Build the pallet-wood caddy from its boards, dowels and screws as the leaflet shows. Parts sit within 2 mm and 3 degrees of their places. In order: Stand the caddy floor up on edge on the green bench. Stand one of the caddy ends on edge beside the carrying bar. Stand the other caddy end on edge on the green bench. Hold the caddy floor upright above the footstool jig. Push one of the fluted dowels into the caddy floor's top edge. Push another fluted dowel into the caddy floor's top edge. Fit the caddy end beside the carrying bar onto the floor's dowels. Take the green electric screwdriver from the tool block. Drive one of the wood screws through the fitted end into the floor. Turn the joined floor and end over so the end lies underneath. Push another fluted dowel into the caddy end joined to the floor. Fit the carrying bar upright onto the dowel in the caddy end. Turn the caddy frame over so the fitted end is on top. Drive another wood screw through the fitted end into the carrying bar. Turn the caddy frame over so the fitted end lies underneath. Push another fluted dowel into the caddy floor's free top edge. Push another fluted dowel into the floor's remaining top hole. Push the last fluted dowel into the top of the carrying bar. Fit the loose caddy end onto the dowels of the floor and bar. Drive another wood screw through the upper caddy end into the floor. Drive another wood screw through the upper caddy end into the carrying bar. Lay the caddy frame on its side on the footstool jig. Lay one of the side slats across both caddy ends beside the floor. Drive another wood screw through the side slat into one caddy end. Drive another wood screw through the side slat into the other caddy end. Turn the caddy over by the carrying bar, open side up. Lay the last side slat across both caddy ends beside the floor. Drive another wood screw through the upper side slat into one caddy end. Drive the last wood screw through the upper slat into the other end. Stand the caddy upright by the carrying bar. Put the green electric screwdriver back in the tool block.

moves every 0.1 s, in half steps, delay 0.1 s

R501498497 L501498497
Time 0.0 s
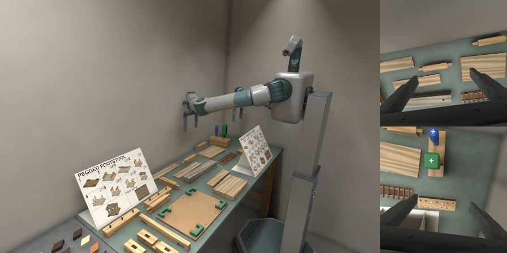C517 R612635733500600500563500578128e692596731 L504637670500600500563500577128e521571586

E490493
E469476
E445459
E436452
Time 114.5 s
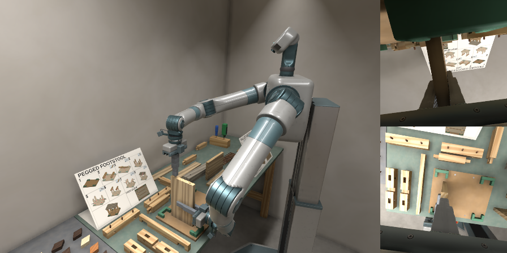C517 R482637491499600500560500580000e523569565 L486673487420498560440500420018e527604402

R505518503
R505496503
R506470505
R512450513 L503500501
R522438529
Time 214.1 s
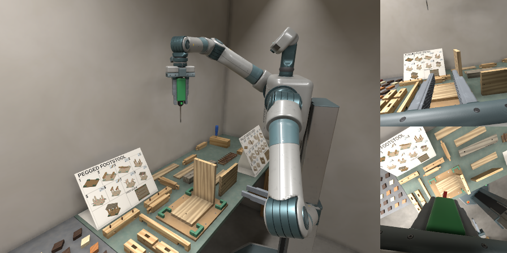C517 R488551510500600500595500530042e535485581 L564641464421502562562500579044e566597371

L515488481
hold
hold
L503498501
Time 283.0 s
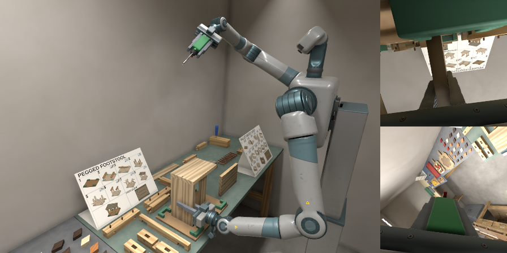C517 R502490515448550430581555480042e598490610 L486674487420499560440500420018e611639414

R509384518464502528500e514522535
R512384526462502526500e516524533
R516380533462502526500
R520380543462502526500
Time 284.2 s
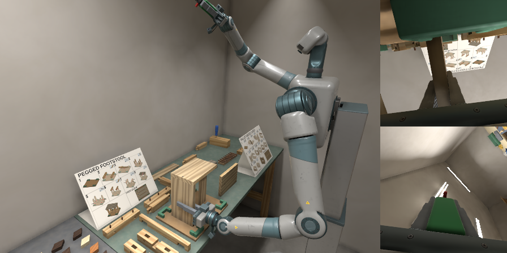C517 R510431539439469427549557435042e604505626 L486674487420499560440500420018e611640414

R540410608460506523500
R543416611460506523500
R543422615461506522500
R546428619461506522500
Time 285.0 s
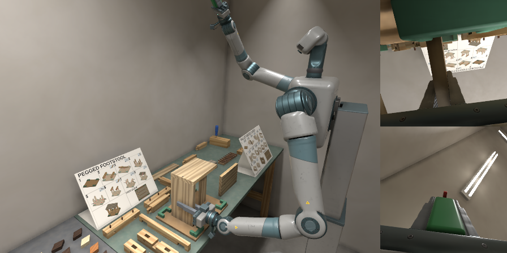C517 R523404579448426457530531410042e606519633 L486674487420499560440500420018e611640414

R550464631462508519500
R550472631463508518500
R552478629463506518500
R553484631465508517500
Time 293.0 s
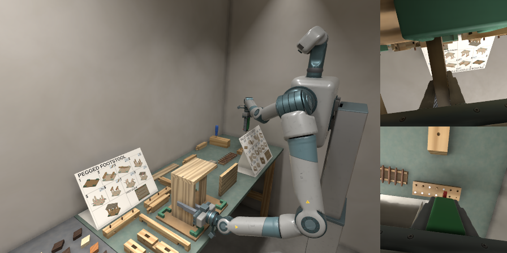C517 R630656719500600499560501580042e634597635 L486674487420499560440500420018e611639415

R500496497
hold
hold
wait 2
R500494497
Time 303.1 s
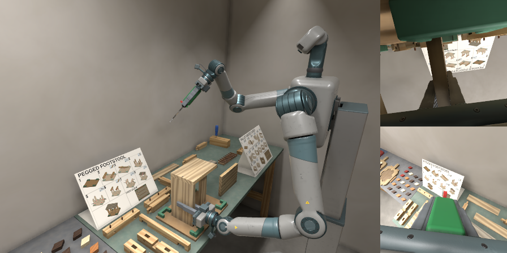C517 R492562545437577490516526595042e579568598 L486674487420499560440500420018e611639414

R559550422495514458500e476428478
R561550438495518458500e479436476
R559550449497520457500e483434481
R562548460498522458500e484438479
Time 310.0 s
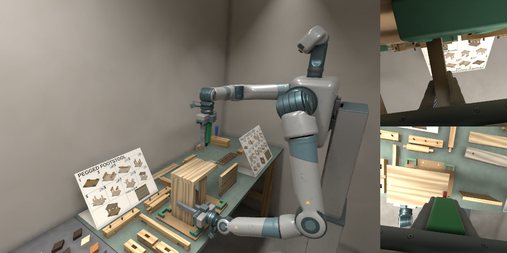C517 R521609524499600501560500580042e572549591 L486674487420499560440500420018e611639415

R503518500
R503520500
hold
hold
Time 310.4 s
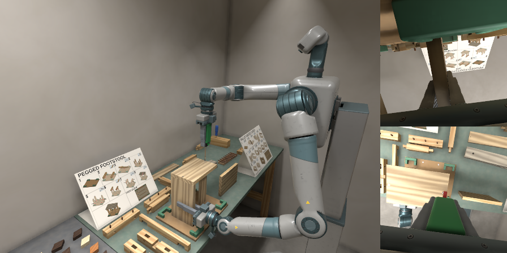C517 R521610524499600501560500580042e572549591 L486674487420499560440500420018e611639415

R503520500
hold
hold
R503520500
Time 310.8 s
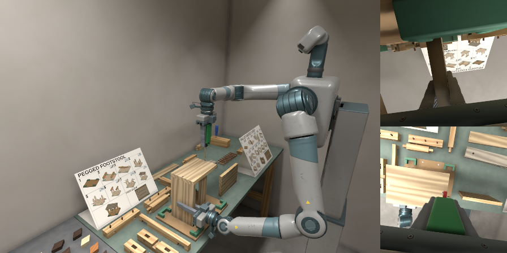C517 R521610524499600501560500580042e572549591 L486674487420500560440500420018e611639415

hold
hold
R503520500
hold
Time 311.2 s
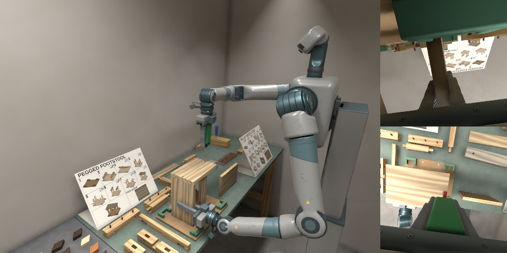C517 R521610524499600501560500580042e572549591 L486674487420500560440500420018e611639415

hold
R503520500
hold
hold
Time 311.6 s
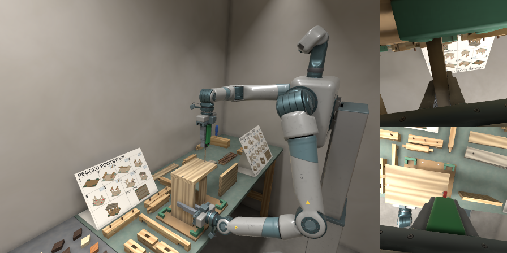C517 R521611524499600501560500580042e572549591 L486674487420500560440500420018e611639415

hold
R503520500
hold
hold
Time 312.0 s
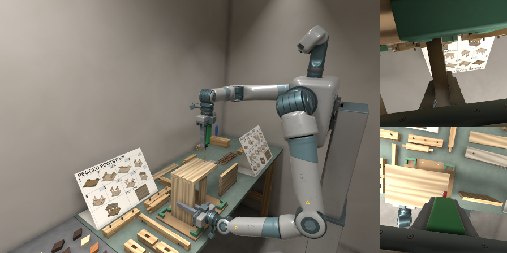C517 R521611524499600501560500580042e572550591 L486674487420499560440500420018e611639415

R503520500
hold
hold
hold
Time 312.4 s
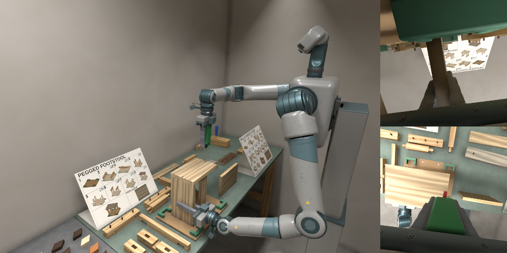C517 R521611524499600501559500580042e572550591 L486674487420499560440500420018e611639415

hold
R504520502
hold
hold
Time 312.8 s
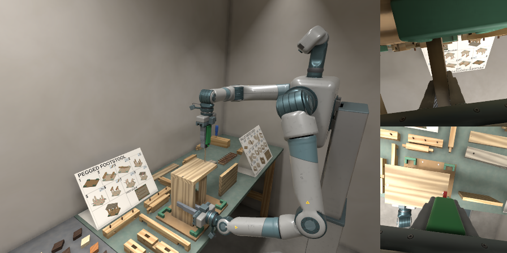C517 R521612524499600501559500580042e572550591 L486674487420500560440500420018e611639415

hold
hold
R503518500
R503518500
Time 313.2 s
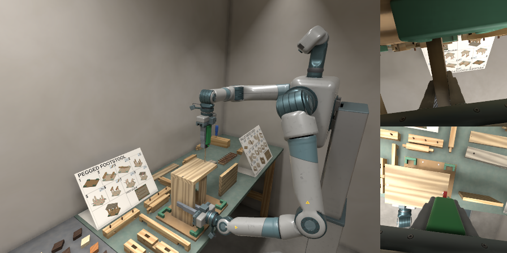C517 R521612524499600501559500581042e572550591 L486674487420499560440500420018e610639415

R503520500
hold
hold
hold
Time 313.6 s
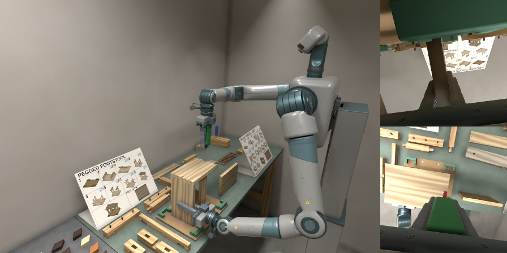C517 R521612524499600501559500581042e572550591 L486674487420500560440500420018e610639415

hold
hold
hold
hold
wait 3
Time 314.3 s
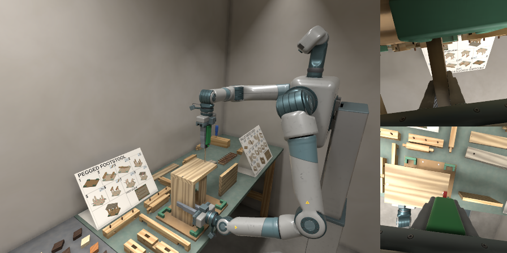C517 R521612524499600501559500581042e572550591 L486674487420500560440500420018e610639415

hold
hold
hold
hold
hold
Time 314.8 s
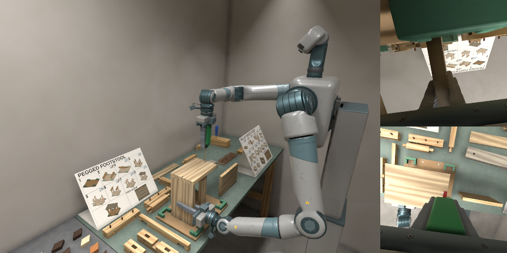C517 R521612524499600501559500581042e572550591 L486674487420500560440500420018e610639414

hold
hold
hold
hold
hold
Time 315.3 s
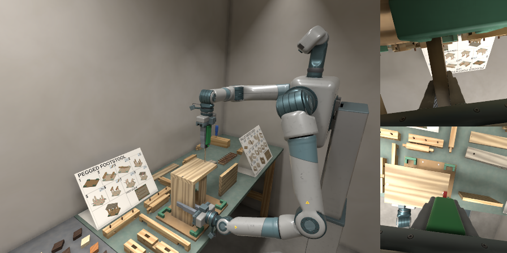C517 R521612524499600501559500581042e572550591 L486674487420500560440500420018e610639414

hold
hold
hold
R504516502
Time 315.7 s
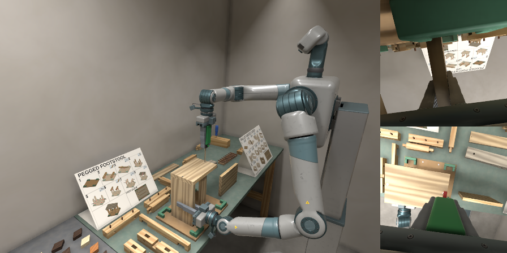C517 R521612524499600501559500581042e572550591 L486674487420500560440500420018e610639414

R504510502
R504502502
R503488500499506498500
R504472502500506500500
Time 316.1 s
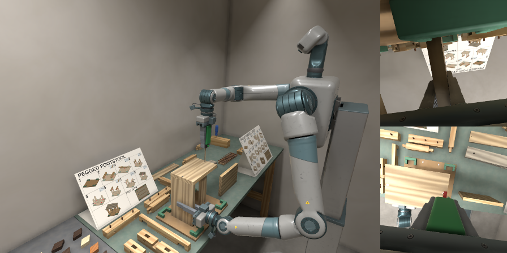C517 R521612524499600500560500580042e572550591 L486674487420500560440500420018e610639414

R504452502
R503432508500502503500
R500418513
R494406525
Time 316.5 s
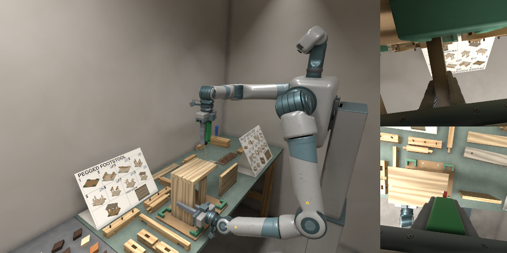C517 R521606524499600500562500579042e572547591 L486674487420500560440500420018e611639414

R491402535e505422509
R489400541e509408515 Le493500498
R489398544e513414513 L503496500
R488398547e514422512 L503490500
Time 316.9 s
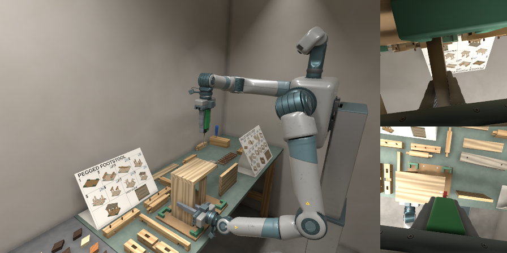C517 R519590529499600500562501578042e573535594 L486674487420500560440500420018e611640414

R490402546e516416508 L503480500
R489402544500500500500e519416505 L505462504506500495500
R491408540e514430499 L508446507511502494500
R493426530e509456495 L513440513519502488500
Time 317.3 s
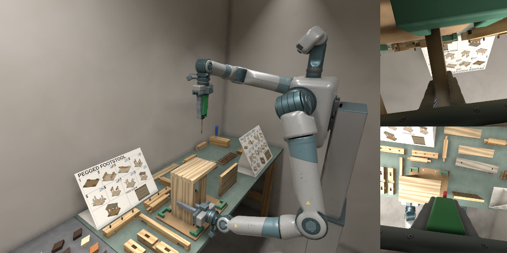C517 R516573537499600500562501578042e576520596 L486672487420501560440501420018e611638413

R497448522e504476495 L516442518527502482500
R500472513e501486494 L520448523533500477500
R502486506 L521458524537500476500
L524468525539500475500
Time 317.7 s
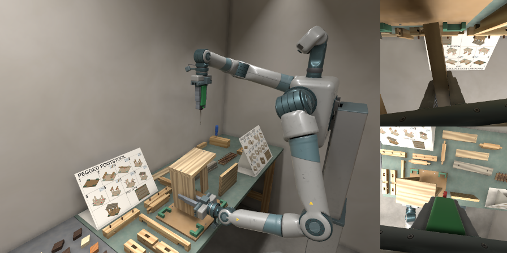C517 R514563542499600500562501578042e578513596 L488662490420501560441520422018e613636409

L524478525538500474500
L524486527536502472500
L522490526536502475500
L522492526535502476500
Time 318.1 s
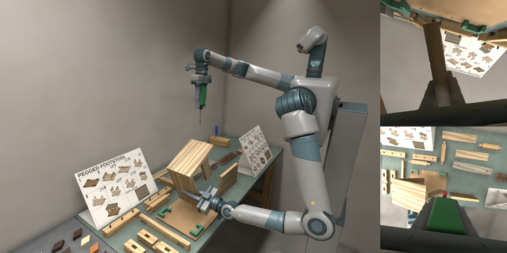C517 R514562542499600500562501578042e578513596 L491659494420501560446544428018e615636409

L522490526534500476500
L522490526533500474500
L522490526536500475500
L522490526535500476500
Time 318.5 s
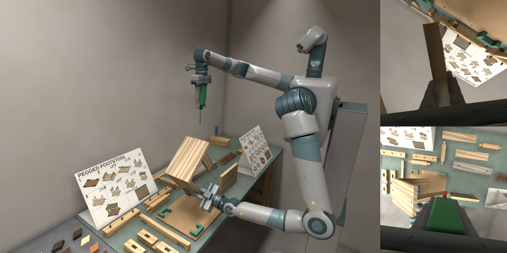C517 R514562542499600500562501578042e578513596 L495658499420500561456568442018e617637412

L522488526535500476500
L521488524533502474500
L520488523533502474500
L521490521535502476500
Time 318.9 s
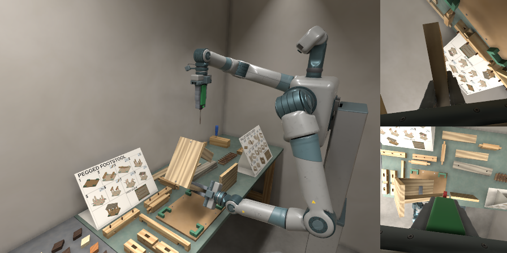C517 R514562542499600500562501578042e578513596 L498657503420500561467584457018e619638414

L521488521533500477500
L523488523533500477500
L520488523532500476500
L520488523532500476500
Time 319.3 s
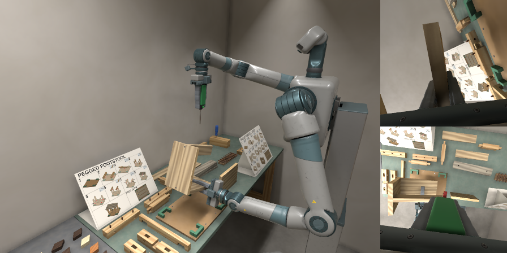C517 R514562542499600500562500578042e578513596 L501656507421500561482595477018e621638416

L519486521533500477500
L519488521533500477500
L519488521533500477500
L519488521532502476500
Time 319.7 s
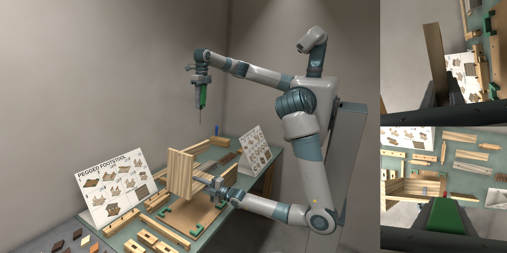C517 R514562542499600500562501578042e578513596 L504655511420499560500600501018e624639419

L517486519530502477500
L517486519531500478500
L518488517531500478500
L519488518531500478500
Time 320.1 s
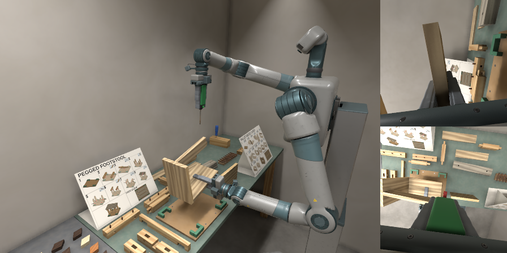C517 R514562542499600500562501578042e578513596 L506654514420500561517596522018e626639422

L516488518530500477500
L517488519530500477500
L516488518531500478500
L516488518531500478500
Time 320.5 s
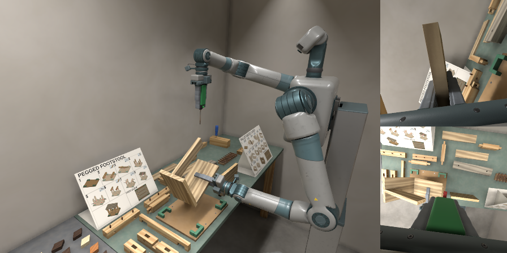C517 R514562542499600500562501578042e578513596 L508653517420500560530587540018e628639424

L517490515531500478500
L515490516530500477500
L517490515530500477500
L515490516531500478500
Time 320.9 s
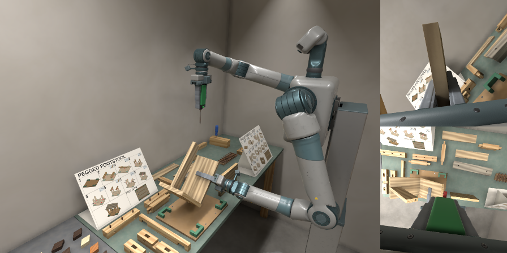C517 R514562542499600500562501578042e578513596 L511652520420500560543570557018e630639426

L515490516531500478500
L515492516531500478500
L515492516530502477500
L515494513530502477500
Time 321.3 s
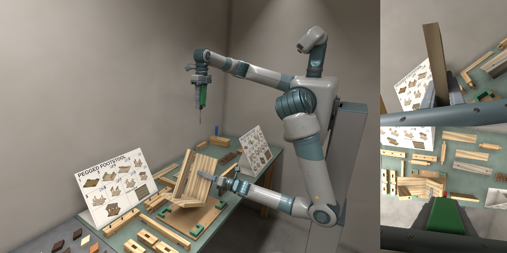C517 R514562542499600500562501578042e578513596 L513651523420500560552548570018e632639429

L515496513531500478500e499504506
L515502513533500477500e493504500
L514506515531500478500e486504495
L513514513527500479500e476504485
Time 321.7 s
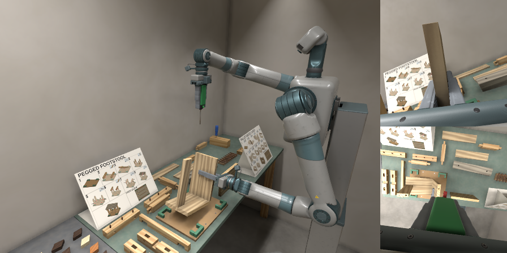C517 R514563542499600500562501578042e578514596 L515651525420500560558523578018e633640430

L510520510521500484500e467504480
L508528507513500490500
L505528504506502498500
L504528502500502500500
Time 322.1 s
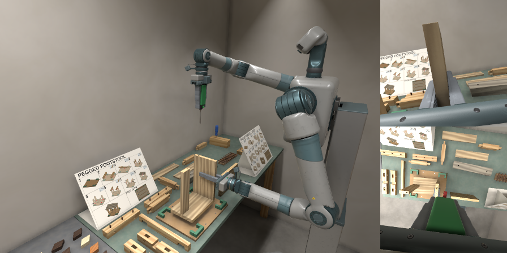C517 R514562542499600500562501578042e578513596 L516656527420500560560502580018e626640425

L504522499
L506516501
L504510502498500501500
hold
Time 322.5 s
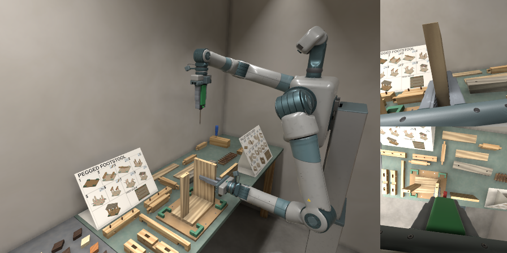C517 R514563542499600500562500578042e578513596 L516660527420500560560501580018e623640422

hold
hold
hold
hold
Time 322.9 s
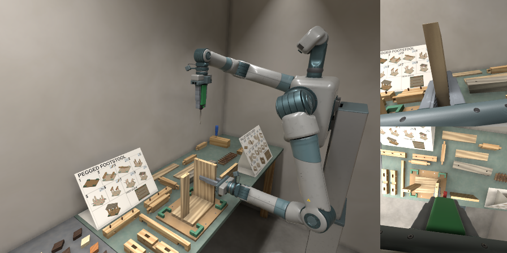C517 R514562542499600500562501578042e578514596 L516660527420500560560500580018e622640422

hold
hold
hold
hold
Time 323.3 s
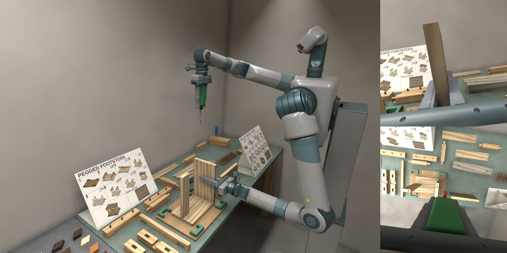C517 R514562542499600500562501578042e578514596 L516660528421500561561500579018e621640422

R504496502
R505496504
hold
hold
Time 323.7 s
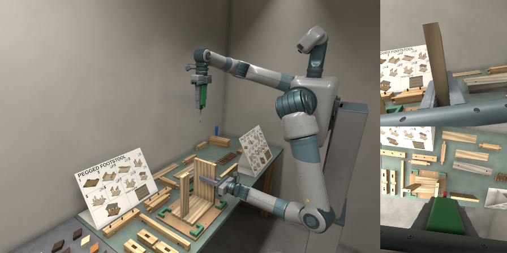C517 R514562542499600500562501578042e578514596 L516660528421499561561500579018e621640422

R506496501
hold
hold
hold
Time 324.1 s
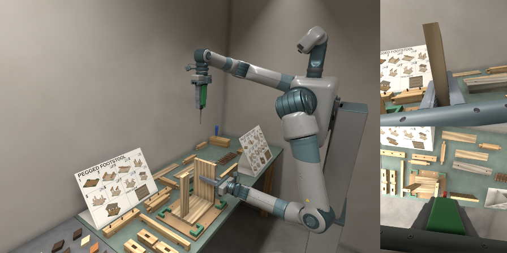C517 R515563542499600500562501578042e578514596 L516660528421499561561500579018e621640422

hold
hold
hold
hold
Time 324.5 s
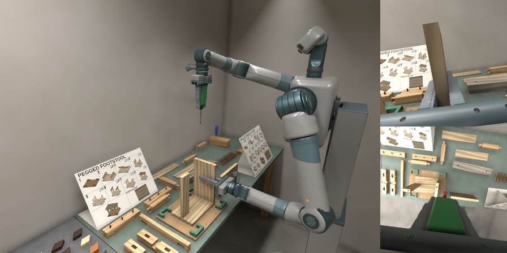C517 R515563542499600500562501578042e578514596 L516660528421500561561500579018e621640422

hold
hold
hold
hold
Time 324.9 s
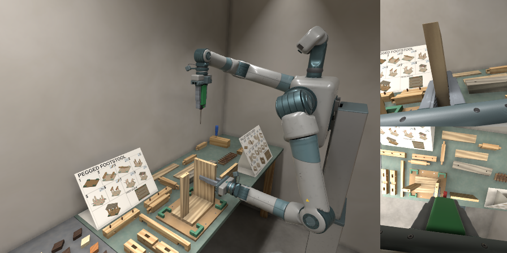C517 R515563542499600500562501578042e578514596 L516660528421500561561500579018e621640422

hold
hold
hold
hold
